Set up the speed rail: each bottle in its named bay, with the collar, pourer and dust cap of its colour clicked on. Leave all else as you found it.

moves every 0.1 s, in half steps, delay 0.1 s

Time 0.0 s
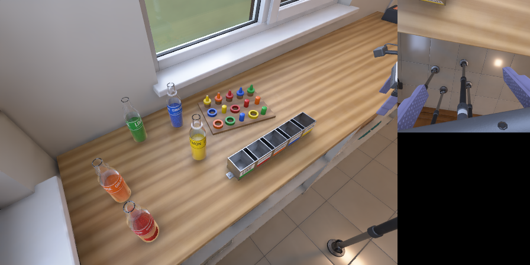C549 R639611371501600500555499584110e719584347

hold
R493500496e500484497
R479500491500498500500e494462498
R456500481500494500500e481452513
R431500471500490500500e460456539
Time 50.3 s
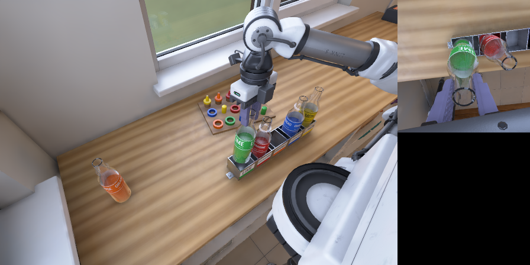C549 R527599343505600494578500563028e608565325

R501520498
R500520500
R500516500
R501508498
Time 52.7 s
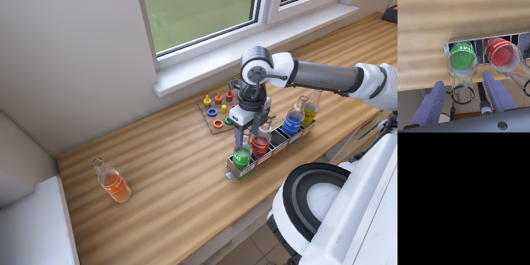C549 R527617343505600494578500563056e610573325

R497464500
R484450497
R468448492
R435460485498498499500e445448541
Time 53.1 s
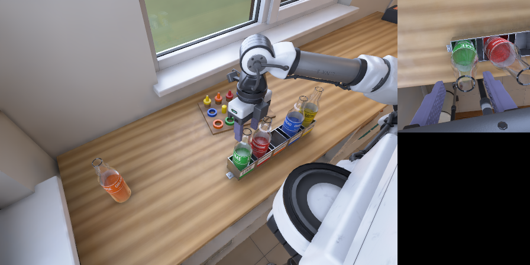C549 R524608342505600494578500563056e607568327

R406480479e424444557
R388492475500498500500e408446564
R384494474499498502500e397470573
R385494472499496502500e386488577
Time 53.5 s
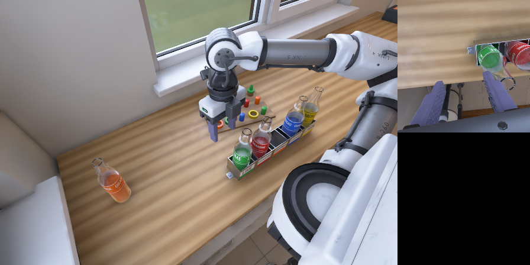C549 R503605338506600494577499564056e589557340

R385498472e379506576
R382500472502498501500e374504564
R382500472502496501500e373500550
R385498472e370512543
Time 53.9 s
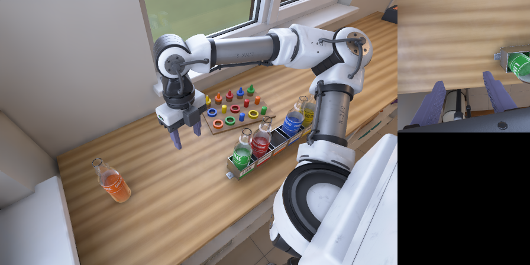C549 R479604332506600494575499566056e563557354

R387500473e371512530
R386502475499498502500e374502514
R384502474500496500500e382490501
R385500472e383490491
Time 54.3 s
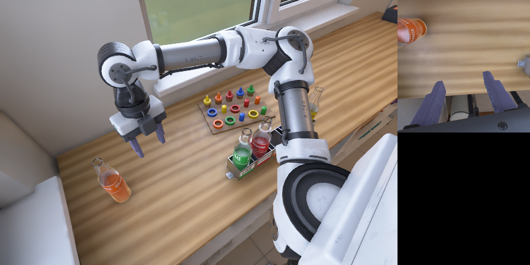C549 R455604327506600494574500567056e536558358

R386500475502496501500e385492482
R387500476
R394502477
R416502482500498503500
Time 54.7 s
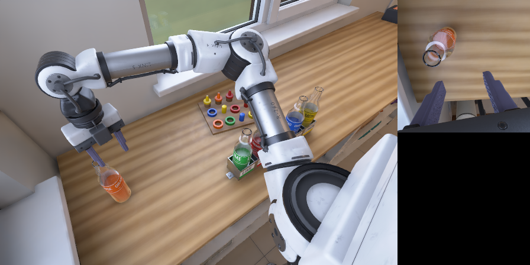C549 R432604322506600494573499569056e512557353

R444500490
R474500497
hold
R500500503500500500500
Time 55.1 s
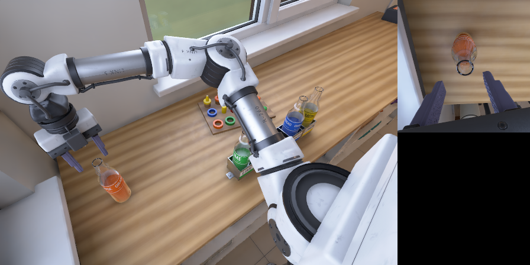C549 R424604320506600494572500569056e506558351

hold
R500500500
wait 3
R498510509
R494522516
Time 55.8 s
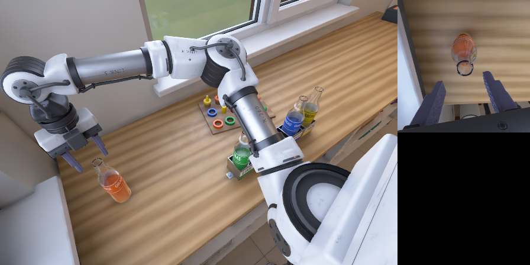C549 R424604320506600494572500569056e506558351

R496544515
R498558506
R500556500
R500542500500500500460
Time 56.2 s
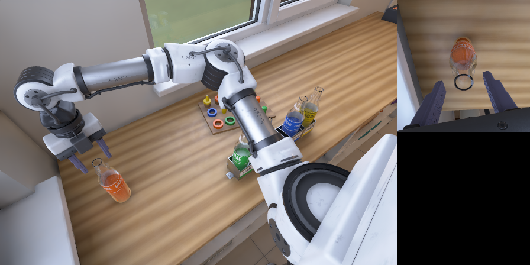C549 R424614323506600494572500569056e505563353

R500522500500500500460
R500508500500500500460
R500502500
hold
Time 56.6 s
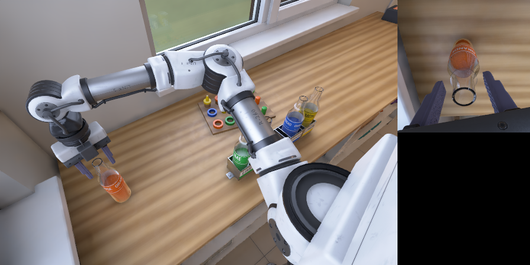C549 R423618323506600494572500569052e505565354

R500500500500500500460
R500500500500500500470
hold
hold
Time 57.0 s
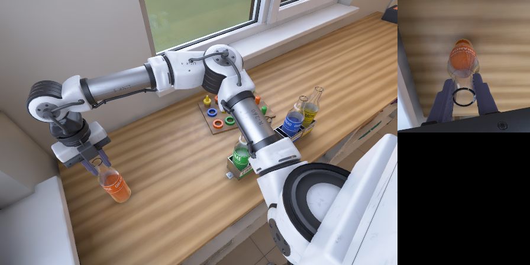C549 R424618323506600494572500569028e505565354

R500482500
R500462500
R500428500
R502404501e504456483
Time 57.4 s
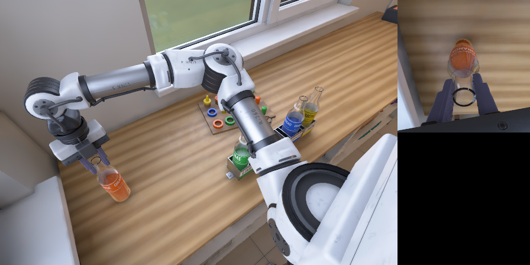C549 R424613323506600494572500569028e505562353

R515406507e516452484
R533428514
R561460530
R588482542500502500500
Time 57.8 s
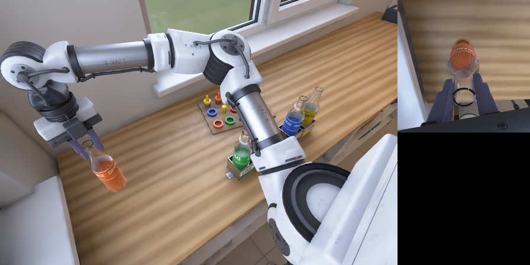C549 R428597325506600494572500569028e512555352

R604496547
R605498549500502500500
R604498547500502500500
R604496547e610508508
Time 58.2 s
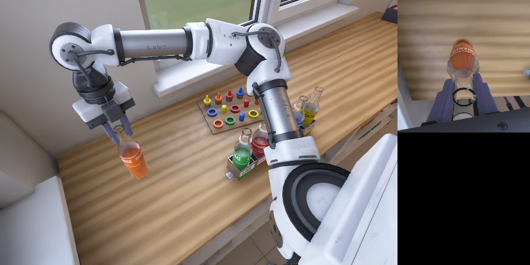C549 R449596334505600494573500568028e535556357

R605496549500502500500e611510501
R605498549e609518497
R605498549e606522492
R605498549498502499500e601524485
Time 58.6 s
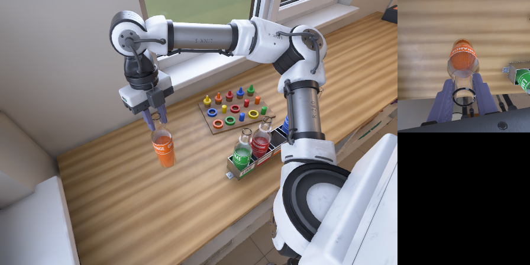C549 R471596344505600494574500567028e557560357

R605496549e599528481
R605498549500502500500e597522471
R605496549e598498454
R605498549501502498500e595498449
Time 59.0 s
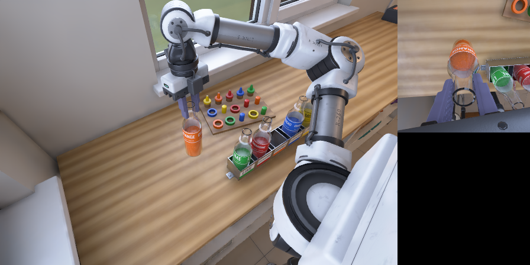C549 R492596354505600494575500567028e578563350

R605496549501504498500e586494444
R602498549e578492440
R605496549500502500500e572504445
R605498549500502500500e562520453
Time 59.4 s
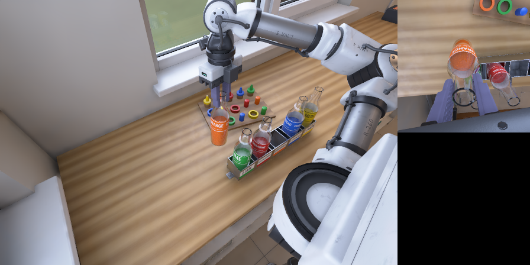C549 R514596363505600494576500565028e595563339

R605498549e556508448
R605498546500502500500e551496441
R608496533e550500440
R609500516501502498500e550516443
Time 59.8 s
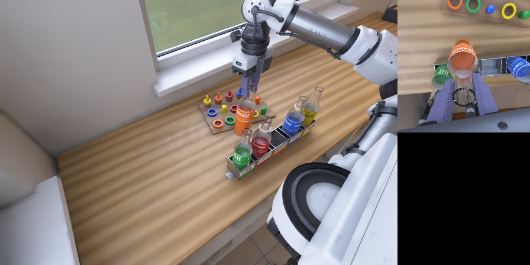C549 R536596373505600494577500564028e606565327

R606502492e553518433
R597504468500502500500e550494412
R572502464e538486420
R546500470e522494448
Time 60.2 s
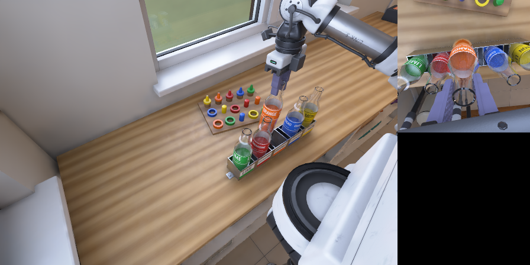C549 R557597370505600494578500563028e616566311

R517500486
hold
R498496499500502500500
hold
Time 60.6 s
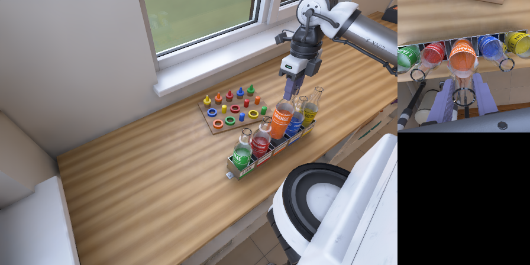C549 R561598367505600494578500563028e617566308

hold
hold
hold
R501506496e504514501
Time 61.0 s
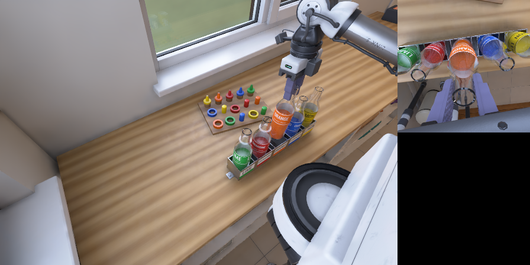C549 R561597367505600494578500562028e617566308

R501516490e509528502
R501522490e509534505
R501520496e508532506
R501520498
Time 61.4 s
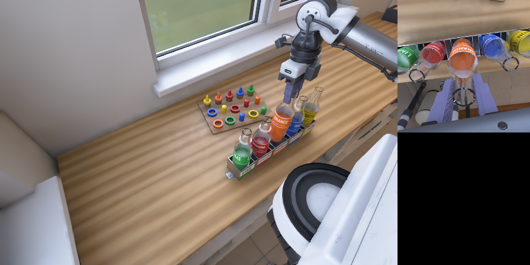C549 R561601365505600494578500562028e619572309

R500518500
R498510499
hold
hold
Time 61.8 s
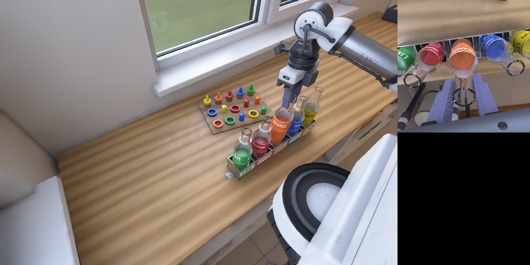C549 R561605365505600494578500562028e620574309

hold
R500508500
R500520500
R501534498e506536505
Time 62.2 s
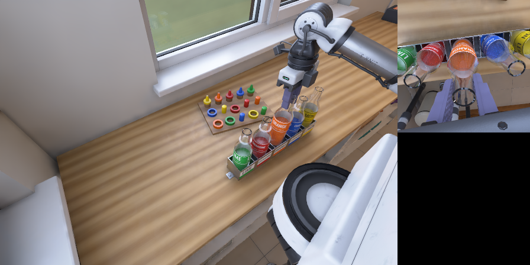C549 R561606365505600494578500562028e620576309

R501540498
R500538500
R500530500
R498520499
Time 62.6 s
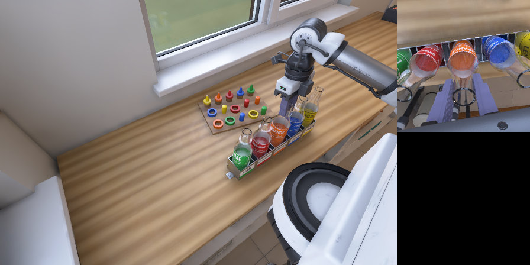C549 R561614365505600494578500562028e621582310

R498516499500500500528
R500508500
hold
hold
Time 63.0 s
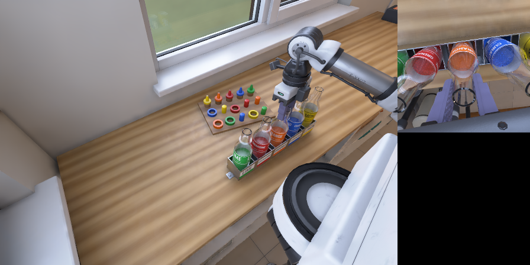C549 R561617365505600494578500562028e621583310

R500500500
hold
hold
hold
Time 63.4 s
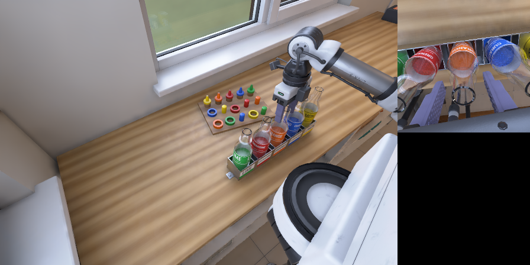C549 R561617365505600494578500562056e621583310

R500496500
R500484500e500486500
R500468500e500470500
R500454500e499456502
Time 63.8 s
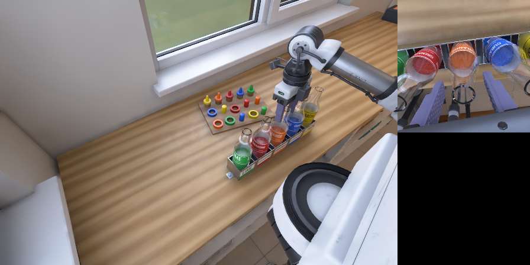C549 R561615365505600494578500562056e621580310

R500448500e499452502
R500452500e500454500
R500456500e500456500
R500458500e500456500
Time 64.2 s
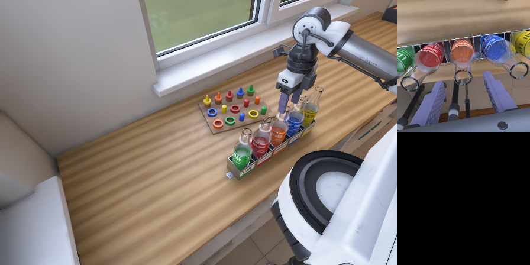C549 R561605365505600494578500562056e621571310

R500456500e500454500
R500458500e500456500
R500468500e501462498
R500484500
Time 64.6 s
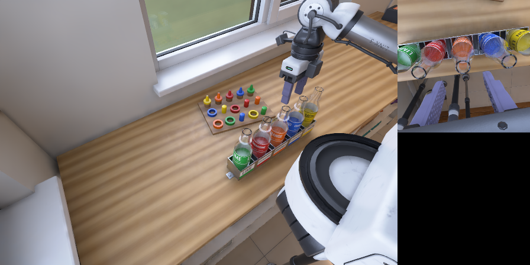C549 R561596365505600494578500562056e621562310

hold
hold
hold
hold
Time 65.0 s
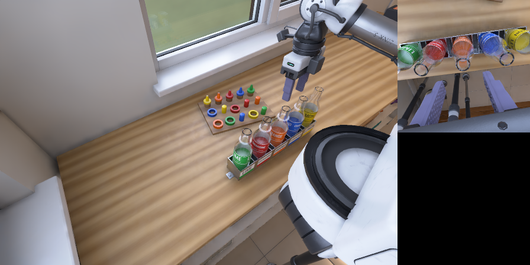C549 R561595365505600494578500562056e621561310

hold
R500500500e498518509
Re496540517
Re495552522
Re496540517
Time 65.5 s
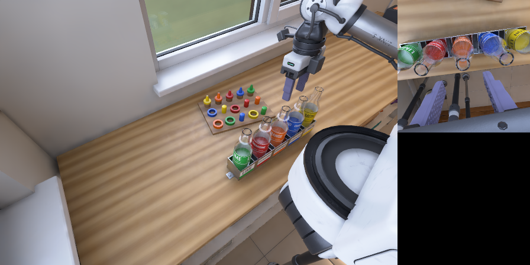C549 R561595365505600494578500562056e621568312

hold
hold
hold
hold
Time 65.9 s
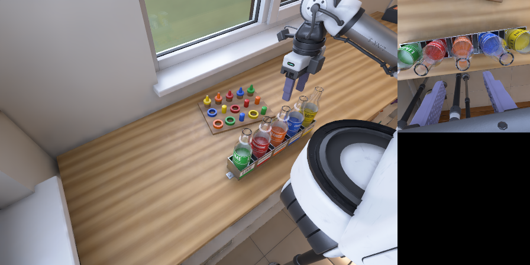C549 R561595365505600494578500562056e620570313

hold
B499498499
B497494493
B495486483
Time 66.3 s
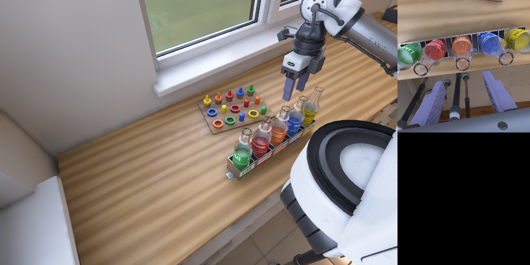C549 R563595366505600494579499562056e622570313

B492478473
B488470465
B485465459
B484462455
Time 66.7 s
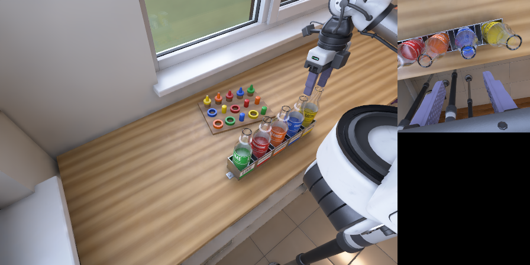C549 R587595371505600494584500554056e640570314

B484461454
B484462454
B485464457
B487469462
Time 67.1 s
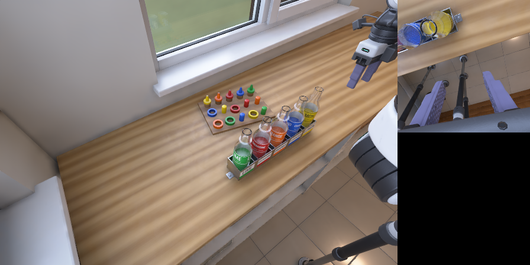C549 R621595375503600493590500543056e667570311

B490475469
B493482478
B496490488
hold
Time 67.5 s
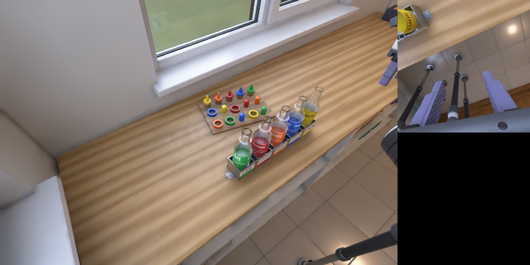C549 R639595376503600493593500536056e680570308

hold
hold
hold
hold
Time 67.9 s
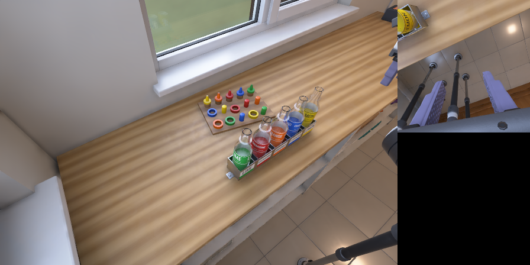C549 R639595376503600493593500536056e680570308

hold
hold
R485500506500498500497e499478504
R466502513500496500500e498454512
R438508524502494501500e491428526
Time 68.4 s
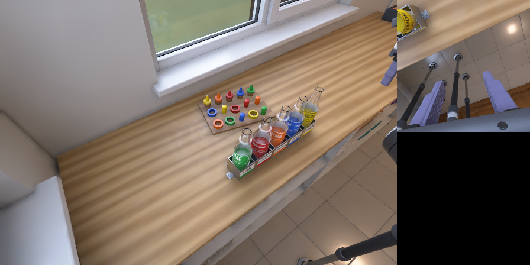C549 R637595376503600493593500537056e680566310

R415516533502490501500e483416543
R400520539502488501500e478438567
R396522541503488503500e472472586
R396524541503488503500
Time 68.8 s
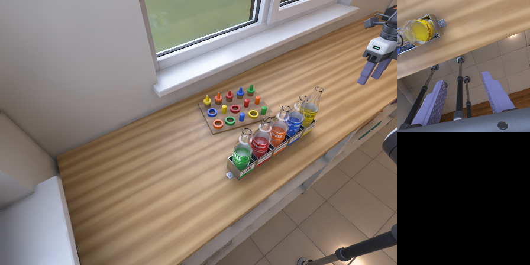C549 R619598383503600494590500544053e675553323

R397526539503488503500
R397530539502490501500
R397534539502490501500
R398538538502488501500
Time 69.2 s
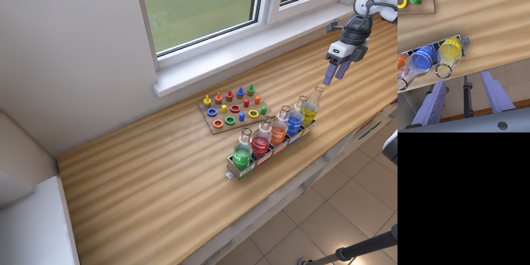C549 R598604392503600495586500550053e666554343

R401542537503488503500
R404546537503488503500
R404550537503488503500
R405554536503488503500
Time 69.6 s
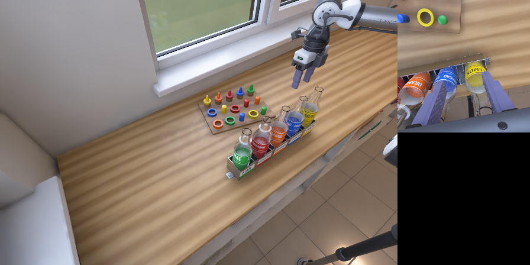C549 R578613400502600497582500558053e653558360

R408556535503488503500
R408558535502488501500
R408558535502488501500
R408558535503488503500
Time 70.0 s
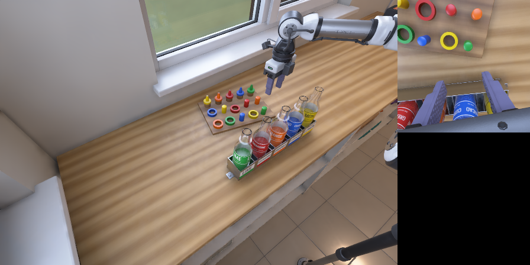C549 R558624408502600498576500565053e637564374

R411556535503488503500
R412556534503488503500
R418552533504490501500
R435540524502492501500
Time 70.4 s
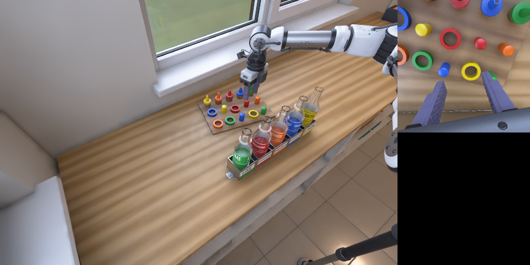C549 R540636415500600499570500571053e620571382

R458526517502494501500
R481512510
hold
hold
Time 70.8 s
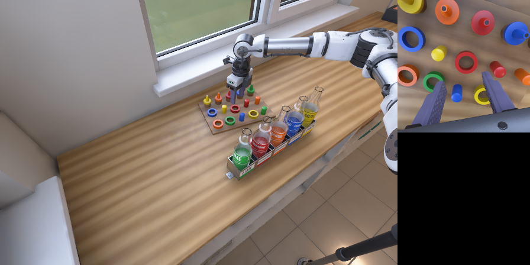C549 R532641418500600500568500573053e614573384

hold
R500500500
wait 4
R498504499
hold
hold
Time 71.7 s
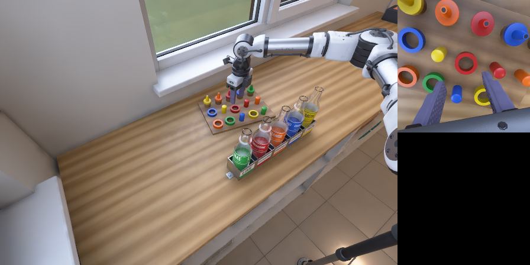C549 R532642418500600500568500573053e614573384

hold
R501506508
R501516514
R501534511
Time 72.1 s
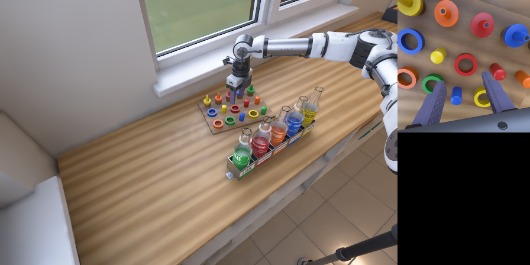C549 R532643419500600500568500573053e614574384

R502550507
R500560503
R499558502
R500546500
